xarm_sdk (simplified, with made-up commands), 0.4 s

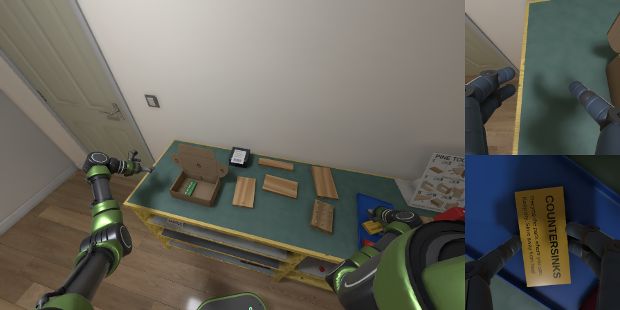R 339 -754 24, 2 -34 -94, -100 -9 1, 51, tips 0 -32 145, 12 35 147, -12 36 146. L 765 360 170, 70 -17 -69, -43 -88 -22, 65, tips 0 42 145, 12 -41 146, -12 -41 147. Base. Camera 114 -12 840, 70 -10 -71, -15 -99 0
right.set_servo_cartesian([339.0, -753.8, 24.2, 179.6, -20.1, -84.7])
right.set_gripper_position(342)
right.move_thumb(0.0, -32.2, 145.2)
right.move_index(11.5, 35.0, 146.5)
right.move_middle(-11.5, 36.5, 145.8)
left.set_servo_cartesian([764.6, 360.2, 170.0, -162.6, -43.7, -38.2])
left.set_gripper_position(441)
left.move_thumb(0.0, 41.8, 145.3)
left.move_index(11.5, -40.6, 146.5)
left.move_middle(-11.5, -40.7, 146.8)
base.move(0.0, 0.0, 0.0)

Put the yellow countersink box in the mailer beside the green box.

right.set_servo_cartesian([351.2, -721.9, 63.3, 180.3, -20.0, -82.2])
right.set_gripper_position(236)
right.move_thumb(0.0, -22.3, 143.2)
right.move_index(11.5, 21.8, 144.6)
right.move_middle(-11.5, 29.4, 145.6)
left.set_servo_cartesian([765.1, 359.1, 169.9, -162.7, -43.7, -38.2])
left.set_gripper_position(443)
left.move_thumb(0.0, 41.6, 145.3)
left.move_index(11.5, -41.3, 146.5)
left.move_middle(-11.5, -41.0, 146.9)
base.move(0.0, 0.1, 0.0)
